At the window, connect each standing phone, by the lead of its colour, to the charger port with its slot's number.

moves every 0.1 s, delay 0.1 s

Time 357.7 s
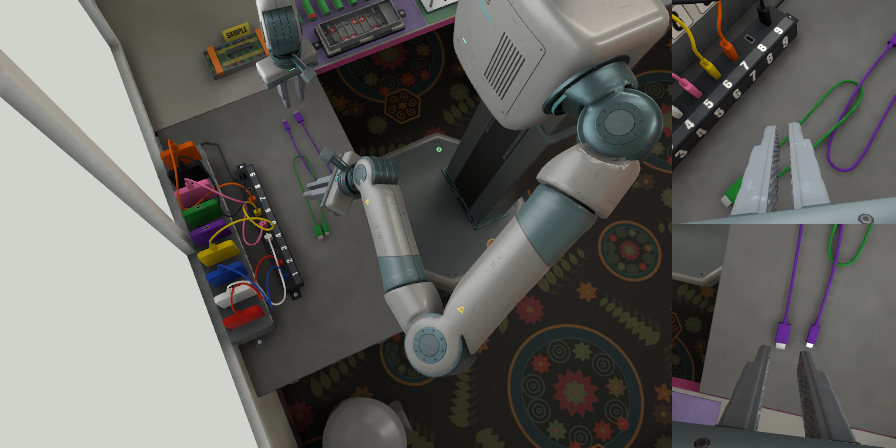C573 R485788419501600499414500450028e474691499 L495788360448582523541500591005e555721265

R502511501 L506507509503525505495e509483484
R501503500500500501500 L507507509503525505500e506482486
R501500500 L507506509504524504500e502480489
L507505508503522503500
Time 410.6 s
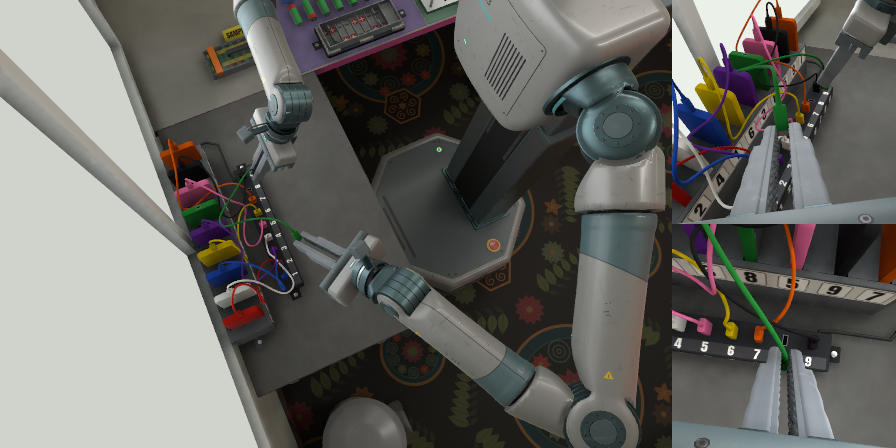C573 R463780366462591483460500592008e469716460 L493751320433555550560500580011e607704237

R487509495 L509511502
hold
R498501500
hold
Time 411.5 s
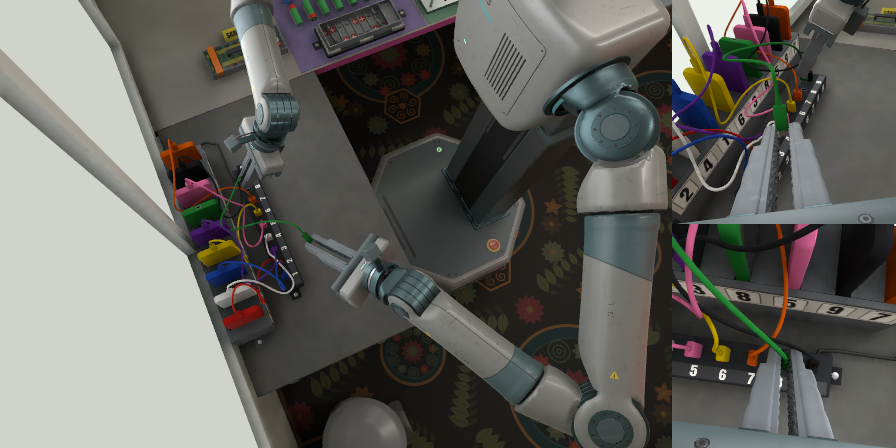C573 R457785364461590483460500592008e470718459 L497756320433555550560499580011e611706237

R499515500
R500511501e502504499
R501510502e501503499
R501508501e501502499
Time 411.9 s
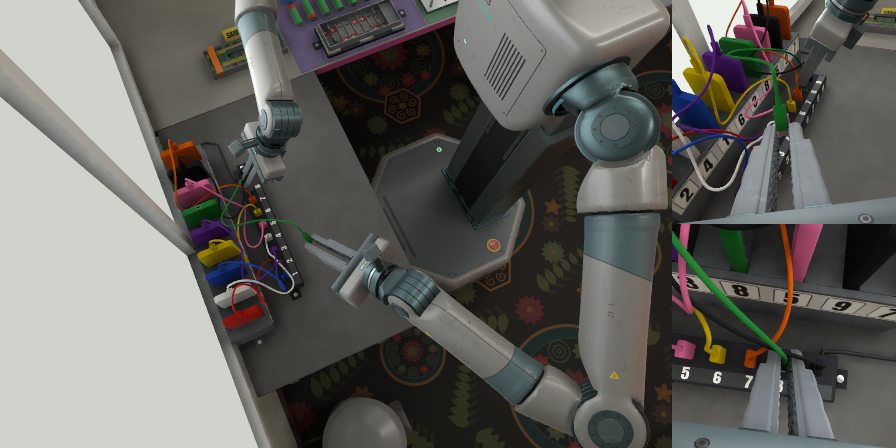C573 R456789364459590483460500592008e471720459 L497755320433555550560500580011e611706237

R501511501
R500514501
R499513501 L500500501
R500511501
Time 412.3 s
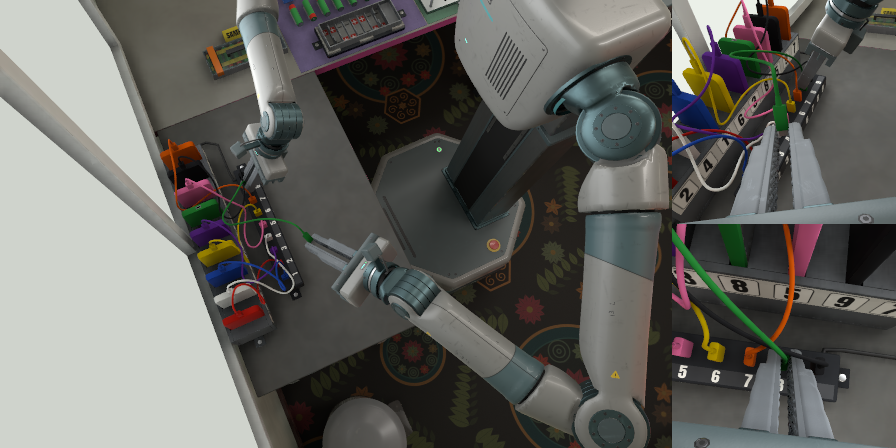C573 R456791364459590483460500592008e472721459 L497755320433555550560500580011e610706237

hold
R500510501500500500500
hold
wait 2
R500512501
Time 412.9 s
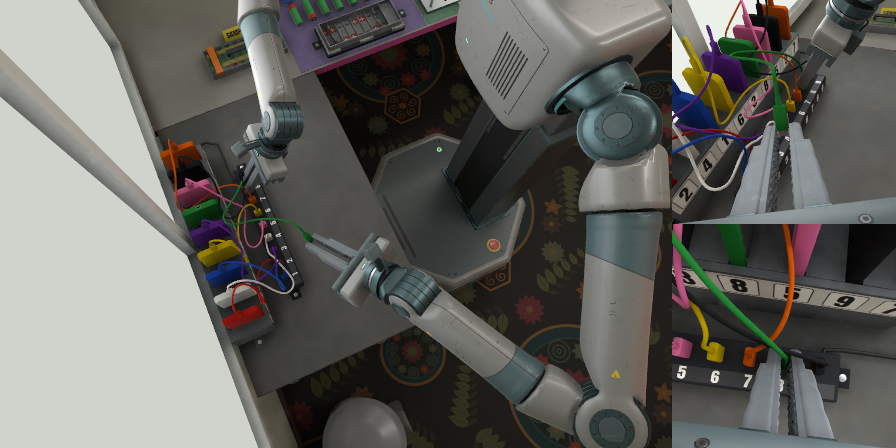C573 R456791364459589482461500592008e472722459 L498756320433555550560500580011e610706237

R500513501
R500514501
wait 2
R500516501
R500517501
hold
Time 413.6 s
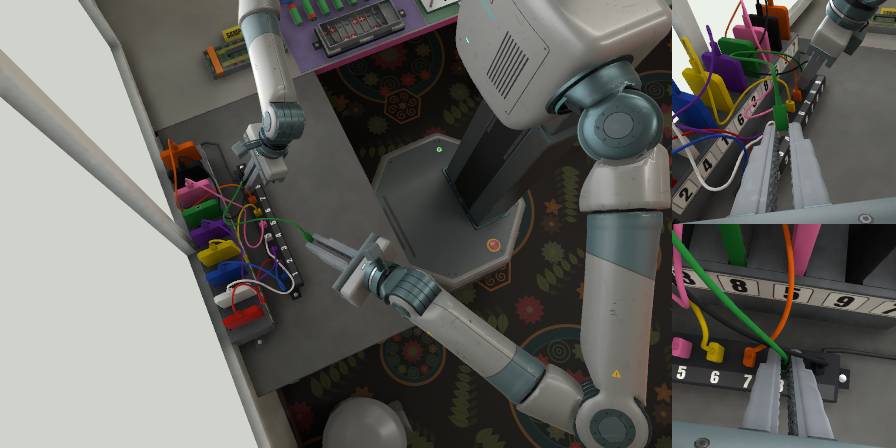C573 R456791364458589482461500592008e472722459 L498756320433555550560500580011e610706237

hold
hold
R500509501
R500502501
R500499501
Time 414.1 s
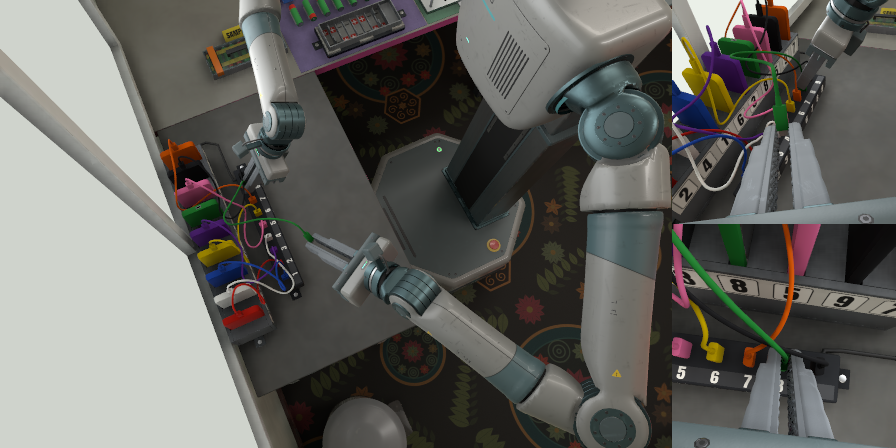C573 R456791364458589482461500592008e472722459 L498756320433555550560500580011e610706237

R500498501
hold
hold
hold
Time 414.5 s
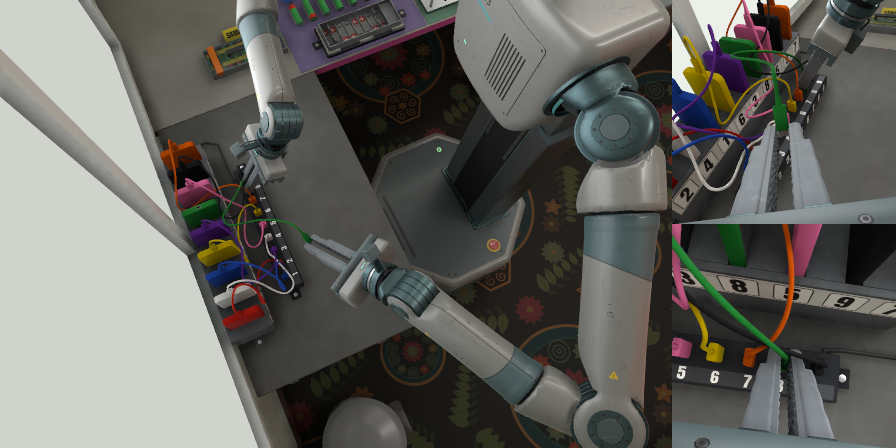C573 R456791364459590483460500592008e472722459 L497756320433555550560499580011e611706237

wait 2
R500500500
R500501501
hold
R500501501500500500511
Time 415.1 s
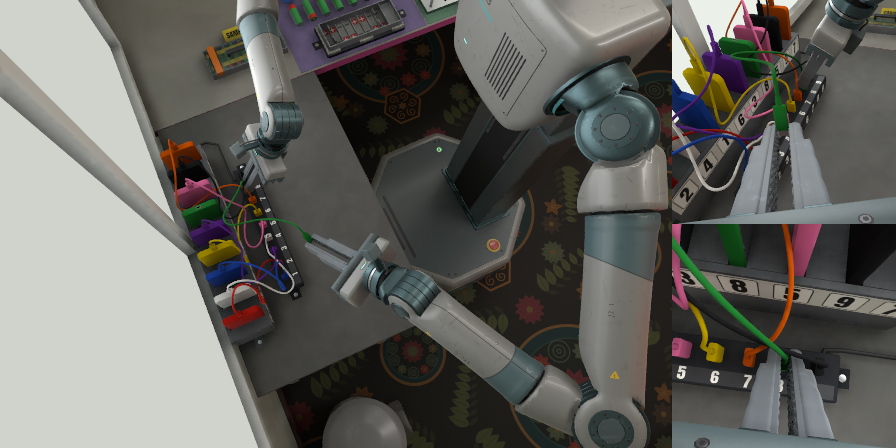C573 R456791364459590483460500592008e472722459 L497755320433555550560500580011e611706237

hold
hold
hold
hold
hold
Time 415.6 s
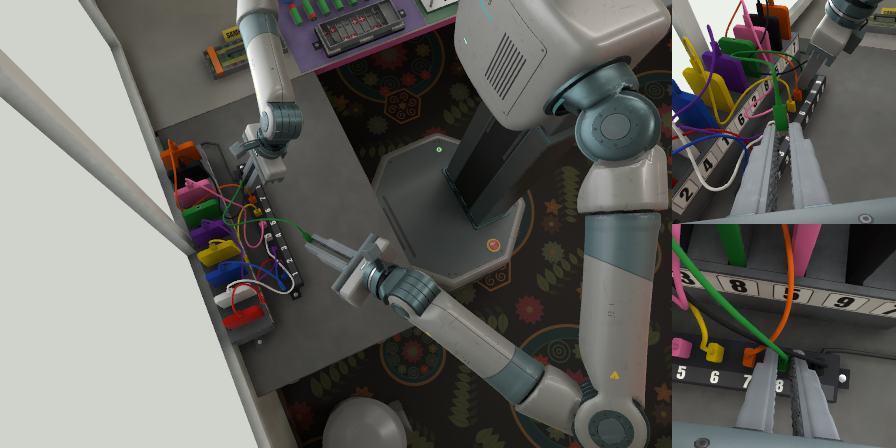C573 R456792364459590483460500592019e472722459 L497756320433555550560499580011e611706237

R502499501
R507491503
R513482506500500500503e496492503
R526477512e497493506
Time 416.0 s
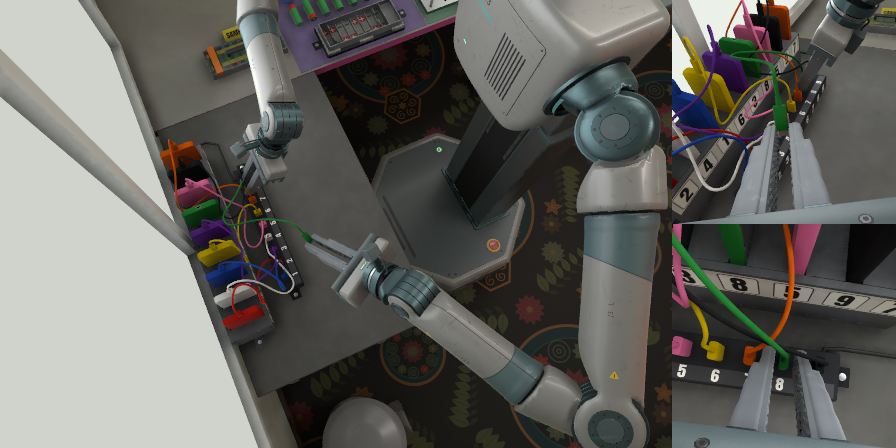C573 R458790364460590483460500592022e472721460 L497756320433555550560499580011e611706237

R538478519500500500503e499496509 L500499503
R550481524499499499500e502501512 L499497512
R554482526498498499500e503503516 L498495525499500500500
R547476524494494496500 L495493540
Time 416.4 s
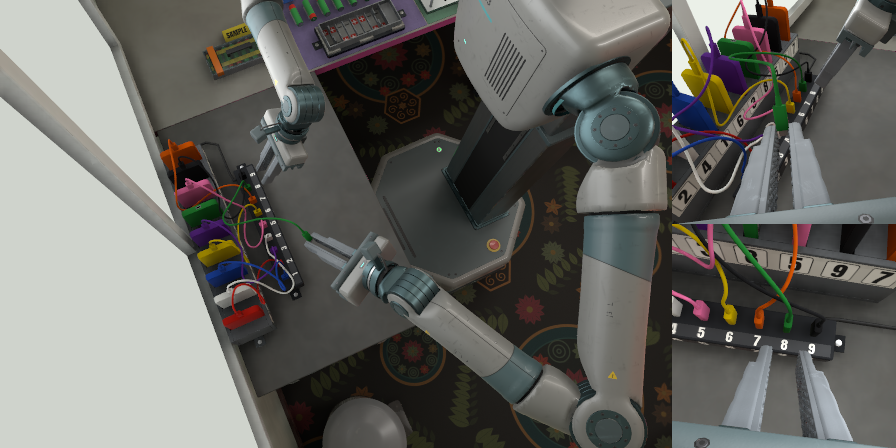C573 R472783370460590481459501591025e472720464 L497755323433555550560500580011e609708238

R535470520491490493500 L491491551
R520464514489487491500 L483490555
R509462510487485489500 L476490556
R503461507487485489500 L468491553e437526527
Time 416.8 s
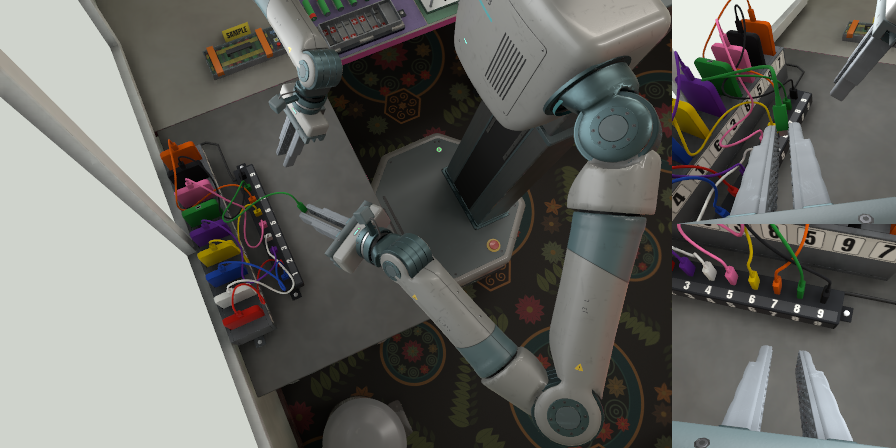C573 R481772376471590466449515585025e473715478 L492752340433555550560500580011e595718244

R501460506486485488500 L464492550
R502459506486485488500 L462492547499500500500
R501459505486485488500 L464493544
R502459506487485487500e511468542 L470494537
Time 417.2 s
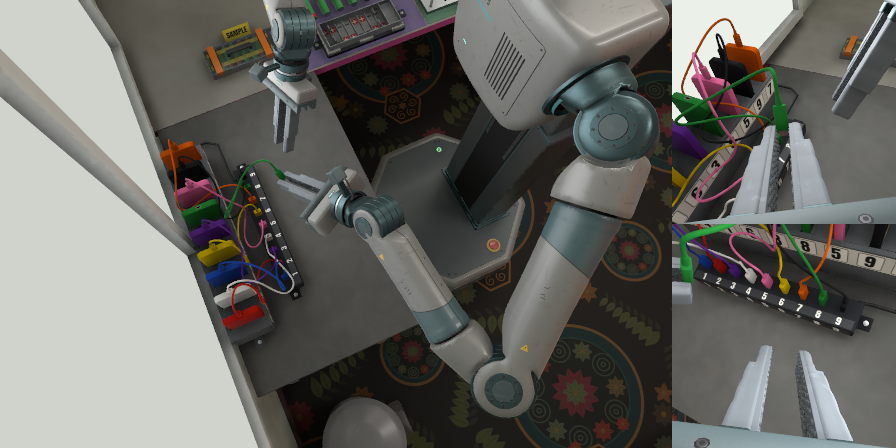C573 R482761377488586451440532573025e475707492 L482750354434556550560500580011e579724252

R501458505487485487500 L478495528
R498458501487486487500 L487497517
R495461495488488488500
R491472488491491491500
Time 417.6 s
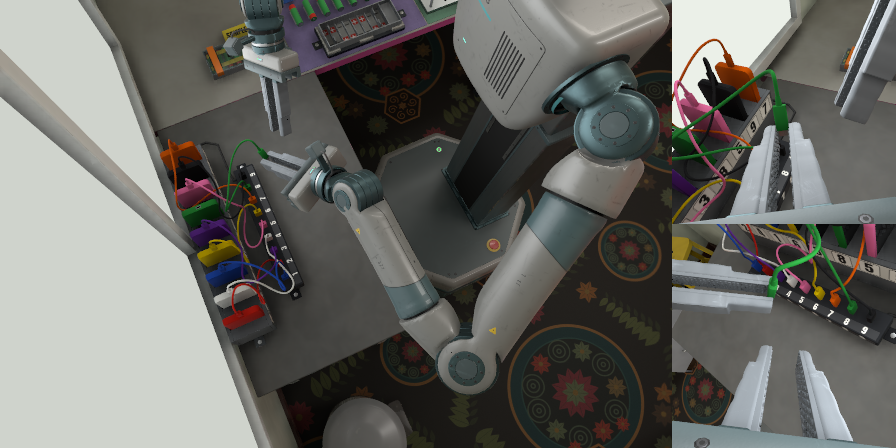C573 R481746379511577438435553554025e479696505 L474749364434556549560501580011e566727261

R489484483
R492494486
hold
R500499497
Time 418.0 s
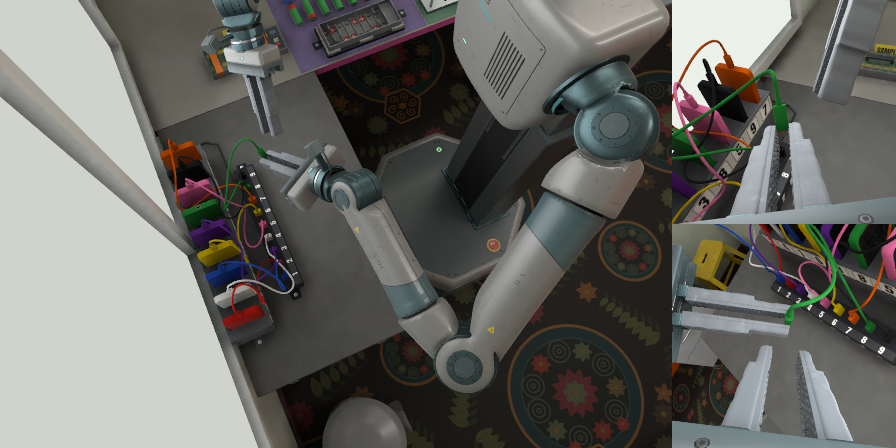C573 R477742375517574435435558549025e478696503 L474749364434556549560501580011e565727261

hold
hold
hold
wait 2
R502500499 L502499498
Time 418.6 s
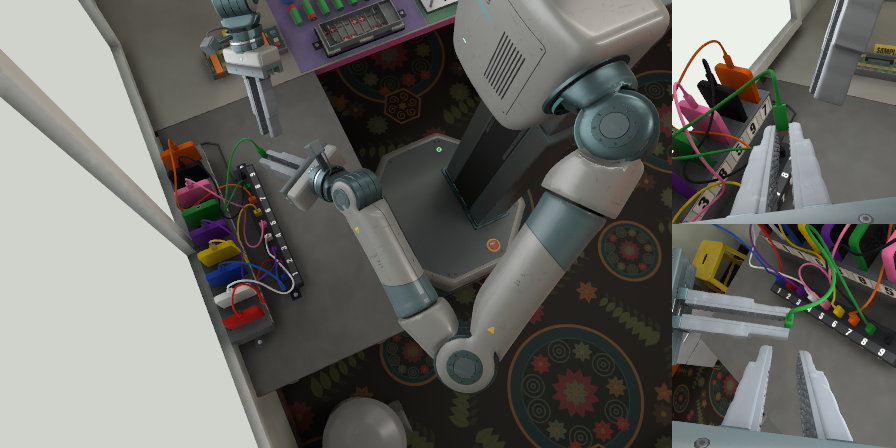C573 R477742374517574435435558549025e477696502 L474749364434556550560501580011e565727261

R503500498
hold
hold
hold
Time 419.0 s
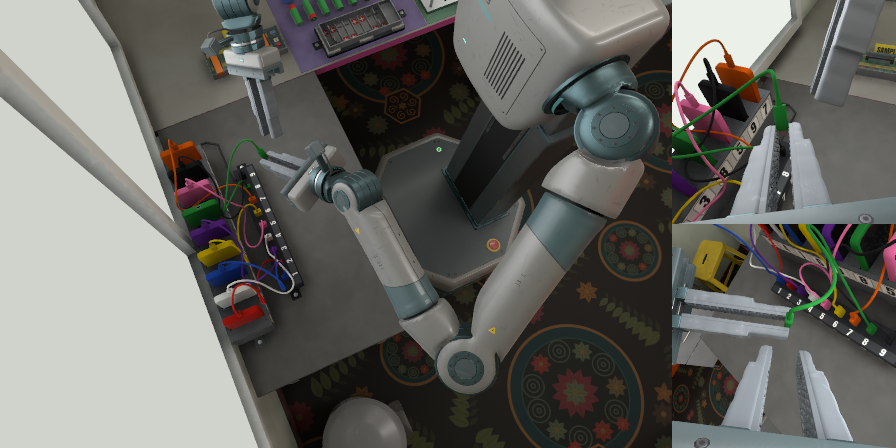C573 R478742374517574435435558549025e477696502 L474749363434556550560501580011e566727261

hold
R497500494
R493500488501501500500
R490501482
R489501480501502501500
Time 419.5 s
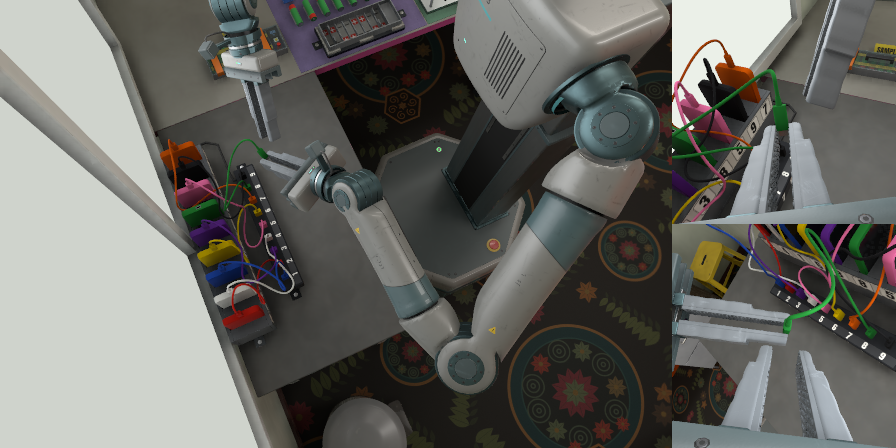C573 R475743371517574435435558549025e475697499 L474749363434556549560501580011e566727261

R489501480
R490500483
R493499489
R497499494
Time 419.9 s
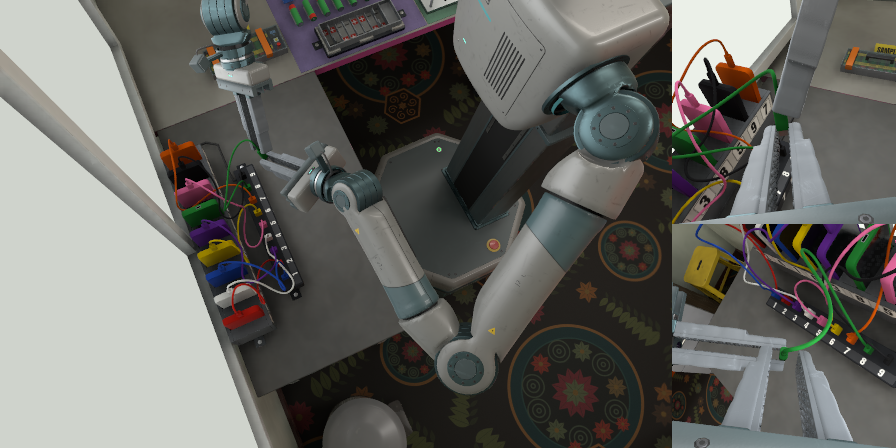C573 R472743365516575435435557550025e473698493 L474749363434556550560501580011e566727261

hold
R501499499500501501475
hold
R502499500
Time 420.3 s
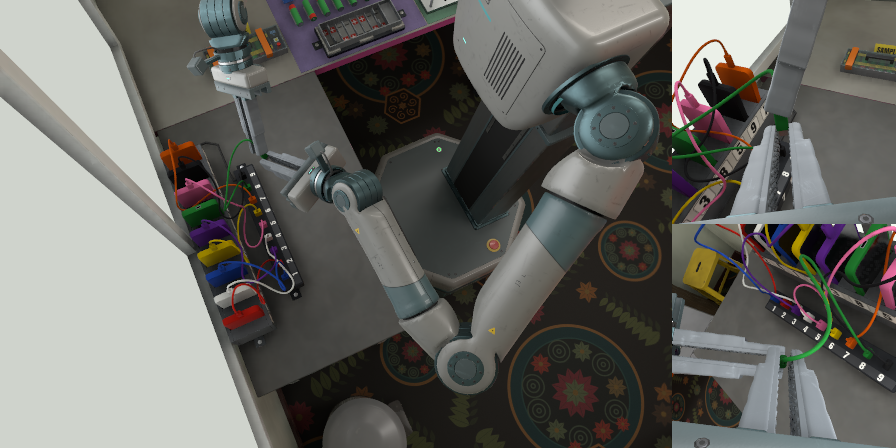C573 R471743365515575435435557551007e473698492 L474749363434556550560501580011e566727261

R502499500500500500500
L501499500500500499519
hold
hold
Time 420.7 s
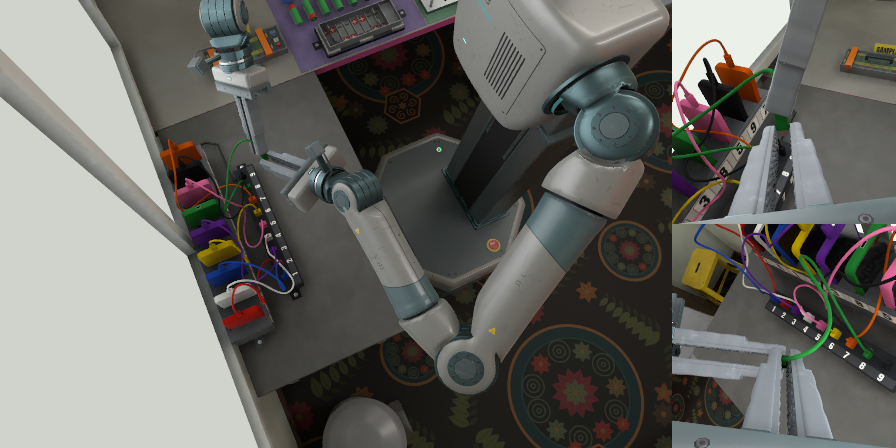C573 R471743365515575435435557551007e473698492 L474749363434556550560500580030e566726261

R501499500
L503498499
L510492493
L518484486
L524476473
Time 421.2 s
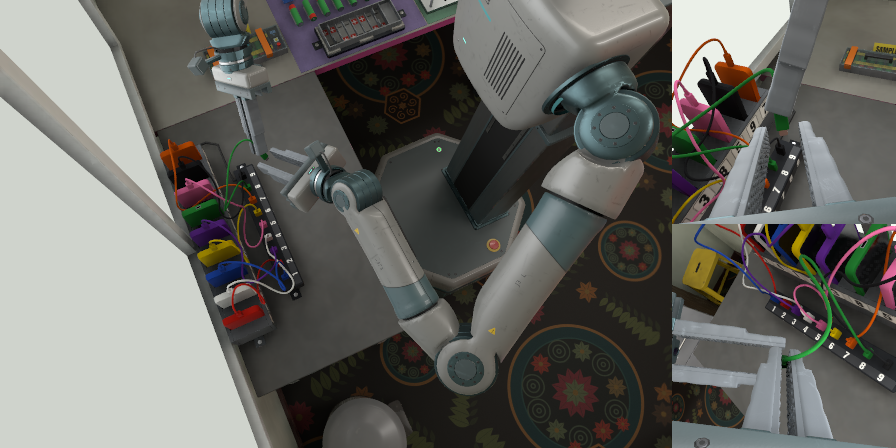C573 R471743365515575435435557551007e473698492 L476748362434557550560500580030e567725259

R501499499501501501500 L523471461500501501503
R494499494504504503500e493492487 L514472450
R487499488507507507500 L502475443500502500503
R480499482510510510500 L492479439500502499500
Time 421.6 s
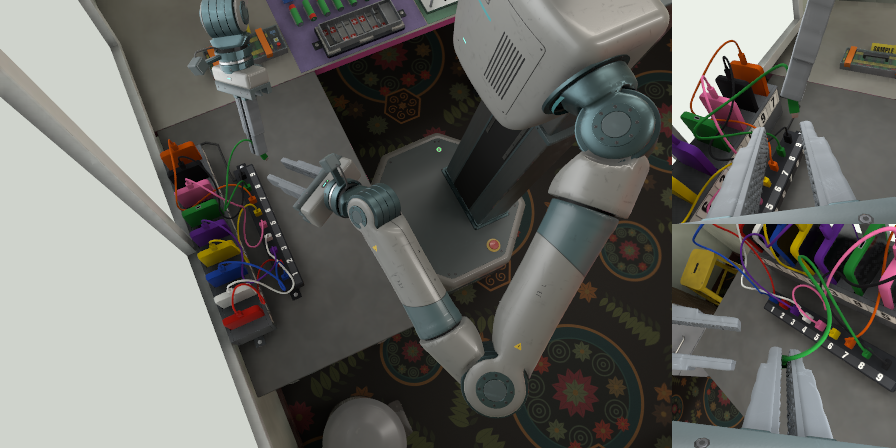C573 R471743364514576436436556552007e472697492 L481740351434556550561501580033e575718250

R476499479512512512500 L486481437500503499500
R474498479513514512500 L484481437
R474497479513515512500 L484481437500502500504
R475497480513515512500 L485481438500502500500
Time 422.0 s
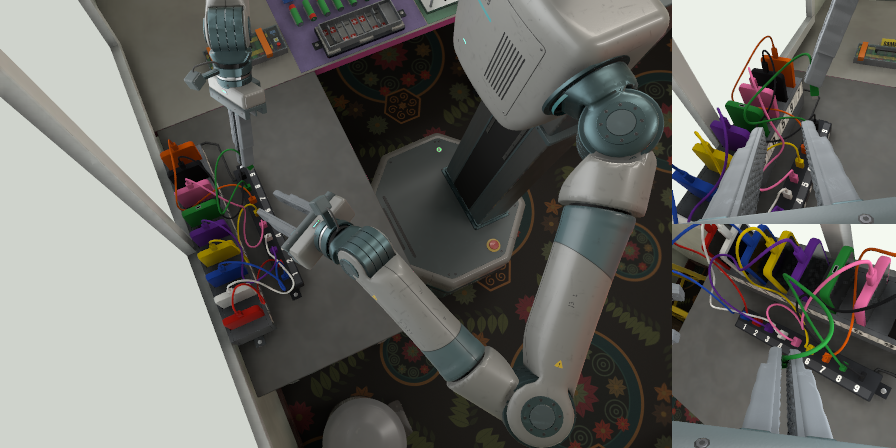C573 R462743357495585447438539569007e465692476 L476733328436557552563500578040e587701240

R475497480513514512500 L485481439500503500503
R475496481514514512500 L485482440
R474497481514514511500 L486483442500502500500
R473497481513514511500 L488485451500502500500
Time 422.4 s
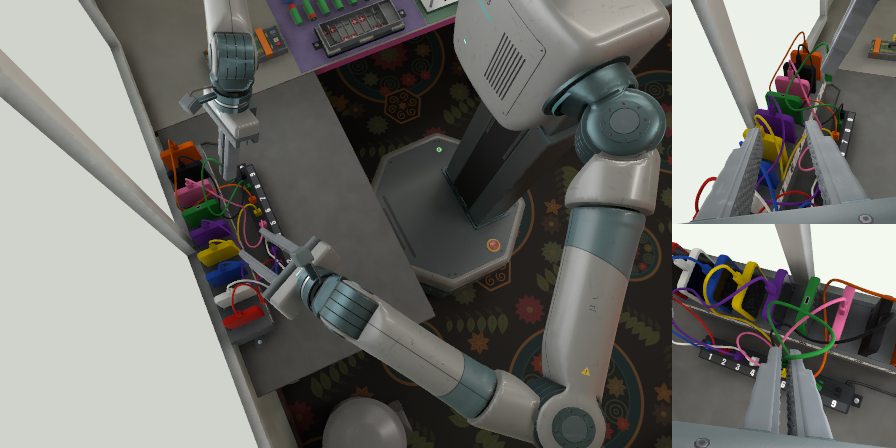C573 R454743351478590462446522581007e462688462 L471728310438557554565500576043e590697238

R472498481512514510500e499483444 L491488463
R472500483510511508500e501487453 L495492479
R473502485507507505500 L498495491
R475505489
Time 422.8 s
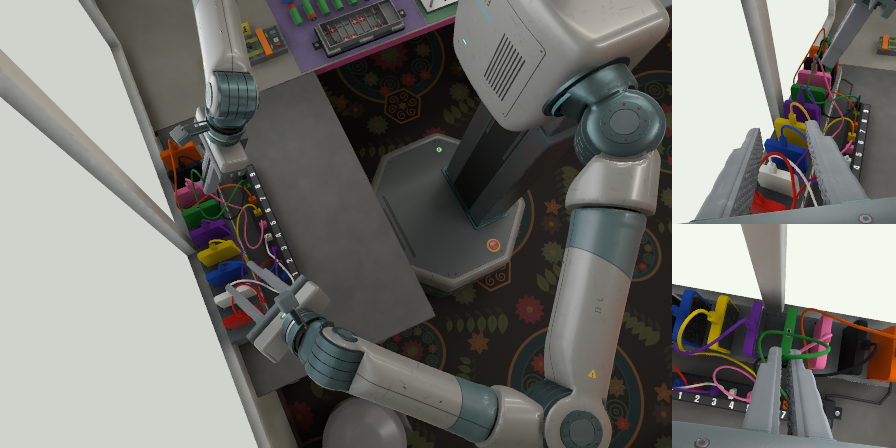C573 R445743345464591479458504591007e461683444 L467725296439557555567499574043e591695237

R478505491
R485504495
hold
hold
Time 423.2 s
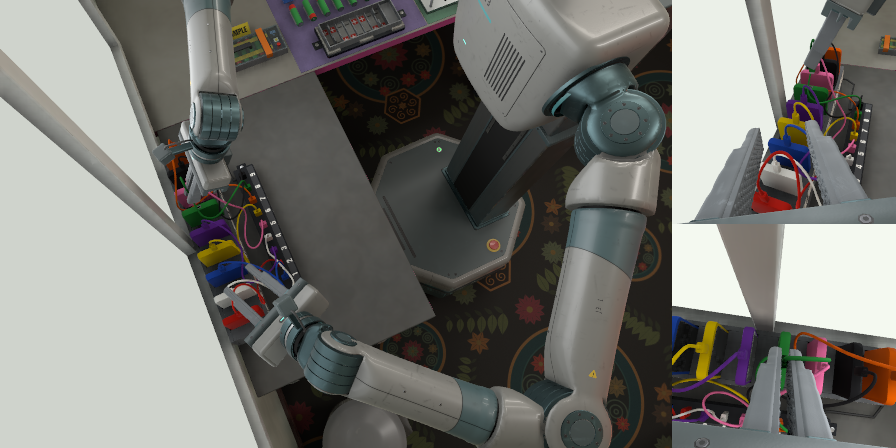C573 R437745341462591484460500592007e461683437 L467724295439557555567500575043e591695237

hold
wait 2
L500499502
R500499503 L499499503
R500498504 L499499504
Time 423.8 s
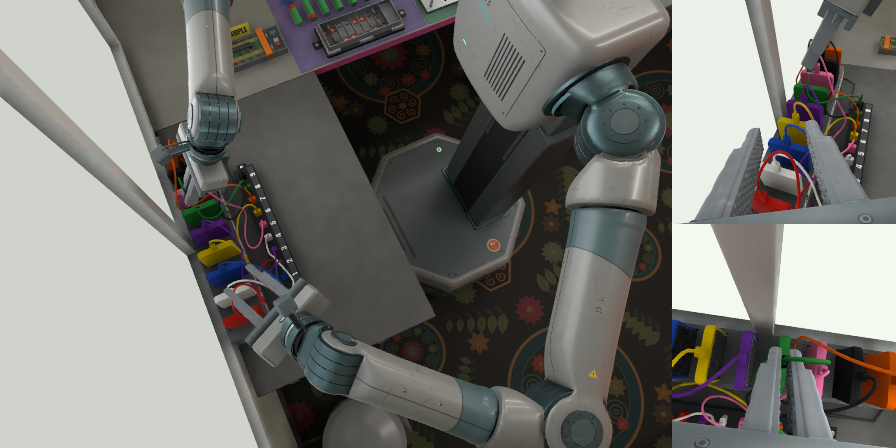C573 R436745341462591483460500592007e462683437 L467724295439557555566500575043e591695237

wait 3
R501499501
hold
R501503501
R500512502
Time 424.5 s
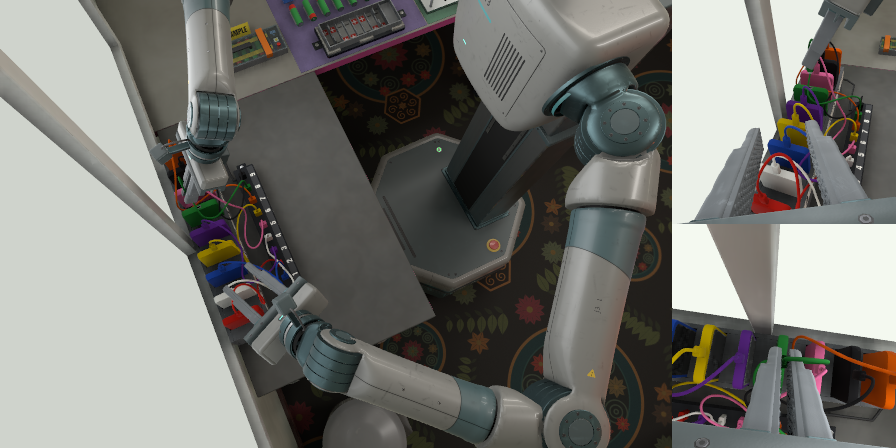C573 R436745341462591483460500592007e461683438 L467724295439557555566500575043e590695238

R500520502500501500500
R500525502
R501523501
R501517501500500500500
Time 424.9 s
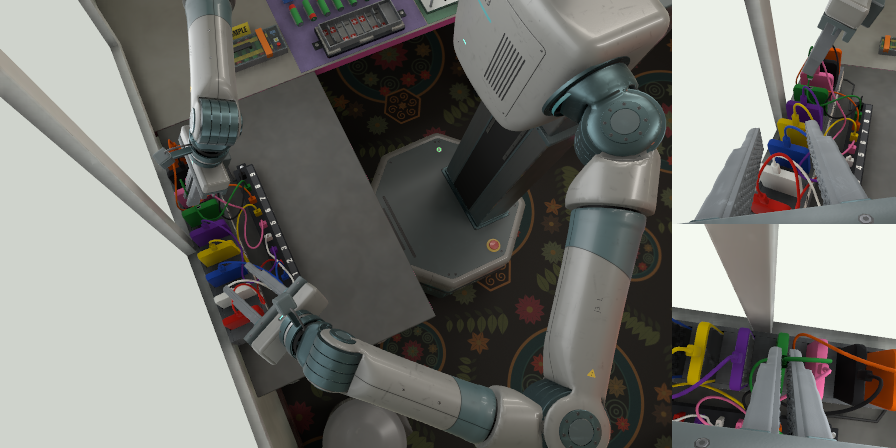C573 R436751341462591484461500592007e462687438 L467724295439557555566500575043e590695238

R501513501
R501510501
R501510502
R501512502
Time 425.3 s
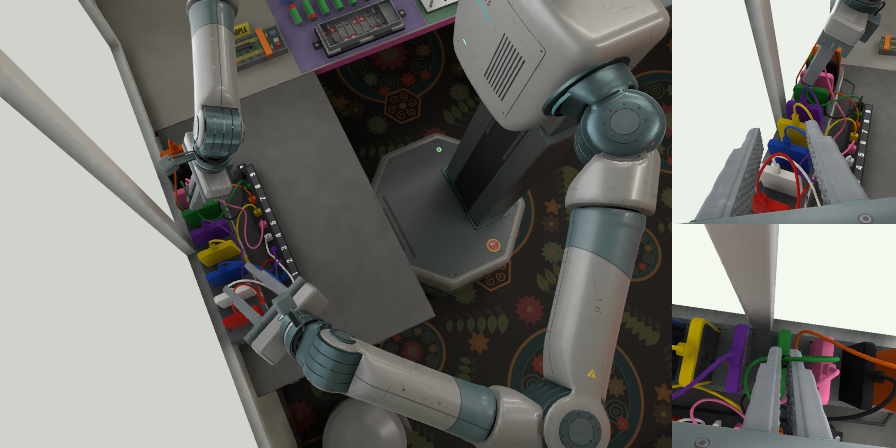C573 R436755341461591484461500592007e462690437 L467724295439557555566500575043e590695238

R501513502
R501513502
hold
hold
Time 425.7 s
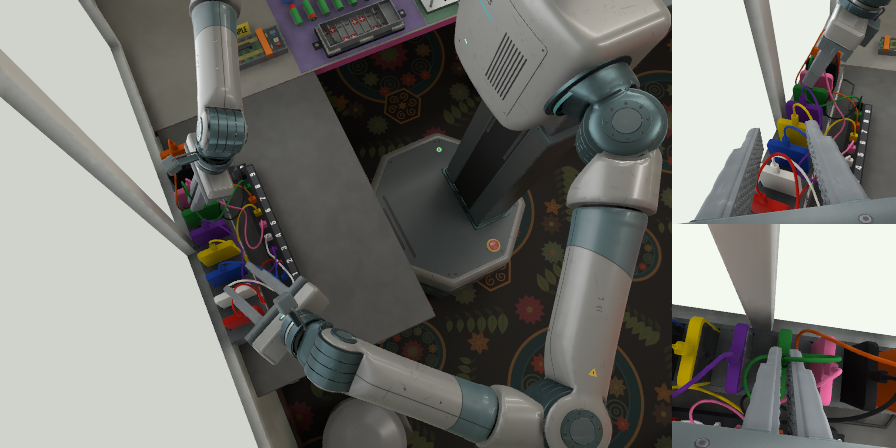C573 R436756341460590483461500592007e462691438 L467724296439557555566500575043e590695238

R500505502e500499498
R500500502 Le498497500
R500497502 L500499501
R500495502
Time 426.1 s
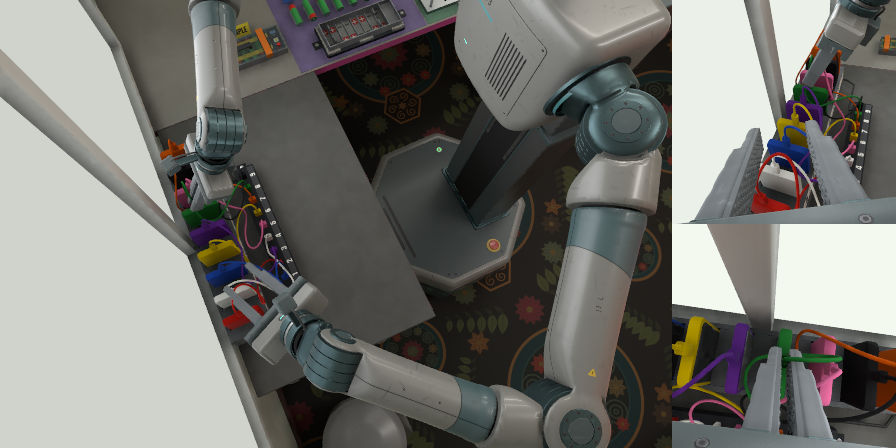C573 R436756341461591484461500592007e462689437 L466724295439557555566500575043e590695238

R501495502
hold
hold
hold
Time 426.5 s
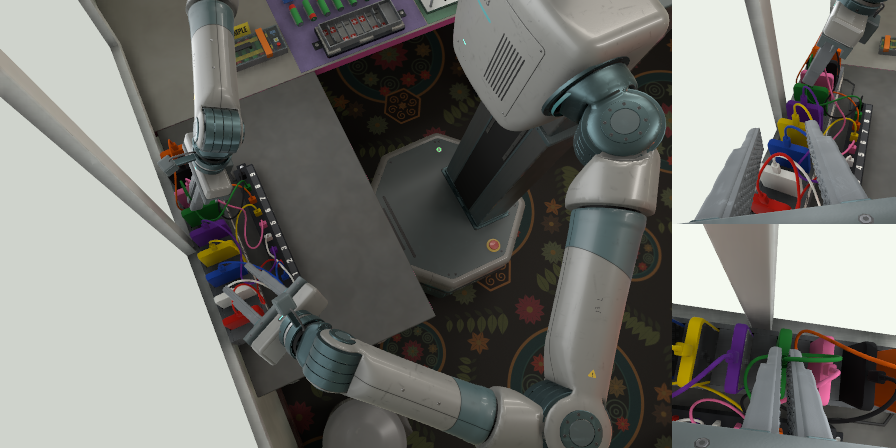C573 R436756341462591484461500592007e462689437 L467724295439557555566500575043e590694237

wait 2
R501501501
R501503501
R501504501
R501502502500500500512
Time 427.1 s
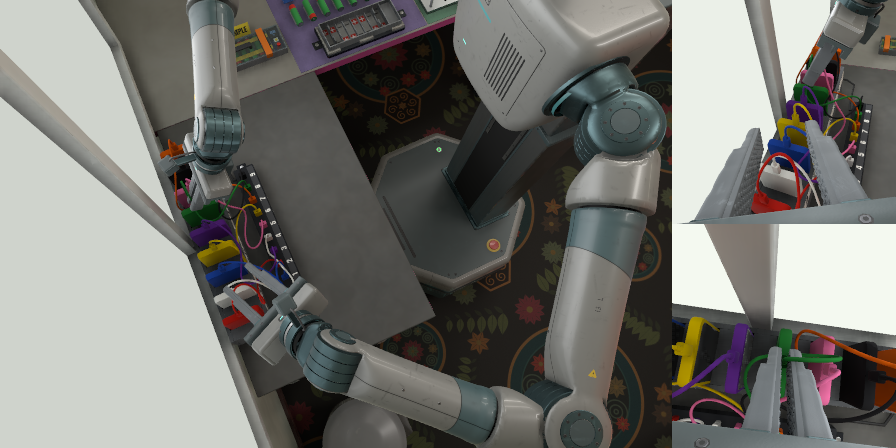C573 R436756341462591484461500592007e462689437 L467724295439557555566500575043e590694237

R501501502
hold
hold
hold
hold
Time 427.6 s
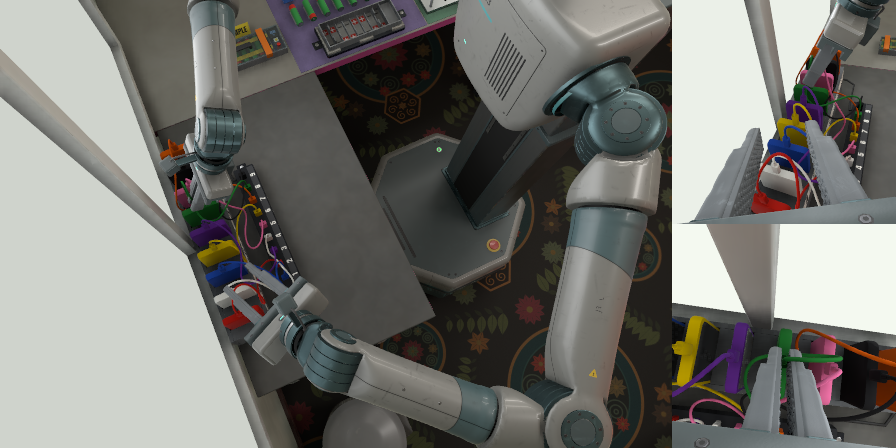C573 R436756341462591484461500592007e462689437 L467724295439557555566500575043e590694237

hold
hold
R502497502 L503500502
R506490504 L511506501498496498500
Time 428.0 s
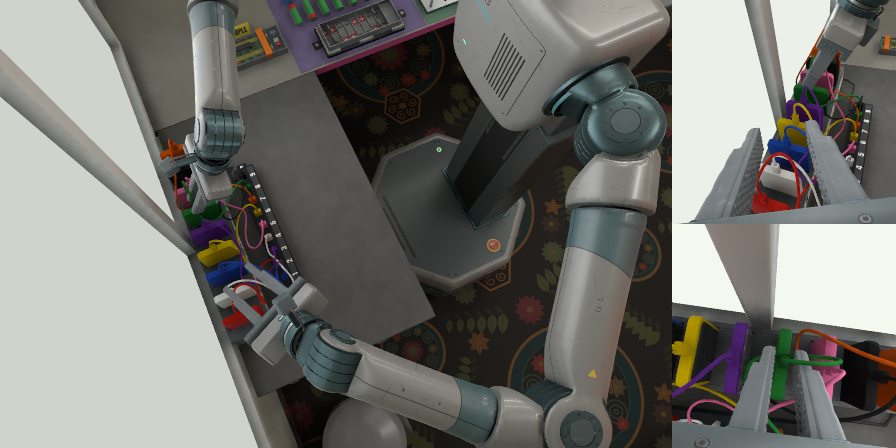C573 R436757341462591484461500592019e462689437 L467724295439557555566500575043e590694237

R512482507500500500503 L522514501496492495500
R525478512 L534523501493487492500
R537478518500500500503 L543528501492484489500
R549483525e497493517 L548530501492482488500
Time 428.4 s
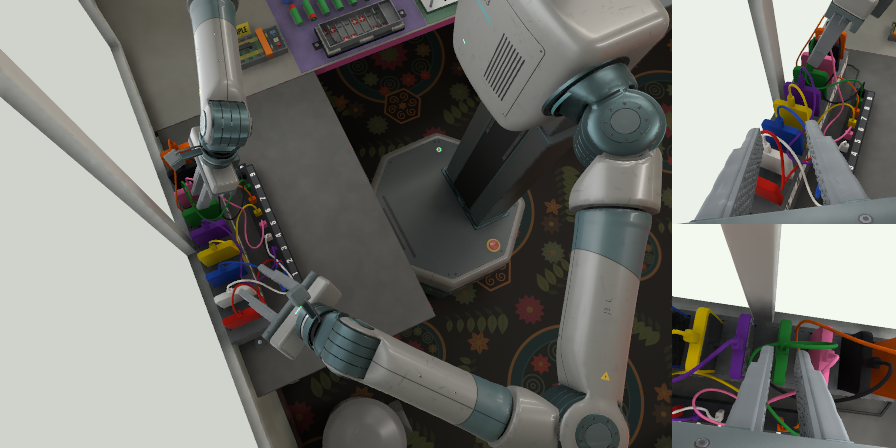C573 R443751344462591484461500592025e462687440 L476731295438565543557500582043e598692235

R553488531500499500503 L549531501493482487500
R550496540500497499500 L549533501494482487500
R542502548501496498500 L549533500495481486500
R531509556501494498500 L550533501495481486500
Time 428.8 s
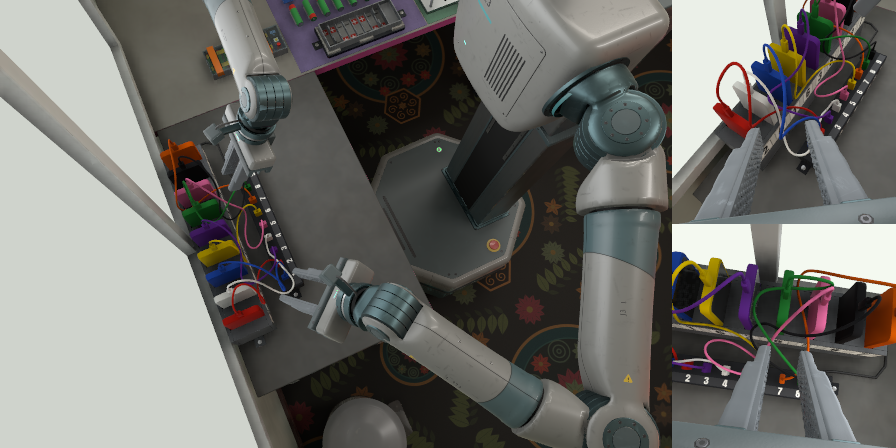C573 R459748355462591483458500591028e461686449 L492742294441577525538500592043e605692234

R522513561501492498504e504505558 L550531501496481486497
R517516564501491497500 L551532502496482486500
R514516564502490497503 L551532502497482485500
R514517564502490497500 L552532502498482485500
